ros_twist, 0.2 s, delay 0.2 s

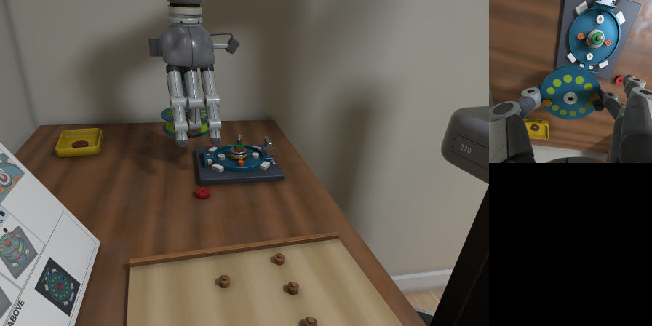R 526 -355 899, 1 -1 -100, -1 100 -1, 86, tips 0 -59 176, 30 101 174, 0 50 178, -30 105 172. Base. Camera 639 310 1143, -30 -84 -46, -95 32 5

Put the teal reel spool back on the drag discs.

twist: {linear: {x: -0.172, y: 0.082, z: 0.012}, angular: {x: -0.01, y: 0.00, z: 0.51}}
gripper: {position: 0.071}
thumb: {thumb_x: 0.000, thumb_y: 0.000, thumb_z: 0.000}
index: {index_x: 0.000, index_y: -0.016, index_z: 0.005}
middle: {middle_x: 0.000, middle_y: 0.000, middle_z: 0.000}
ring: {ring_x: 0.000, ring_y: -0.020, ring_z: 0.007}
cmd_vel: {linear: {x: 0.000, y: 0.000}, angular: {z: 0.00}}
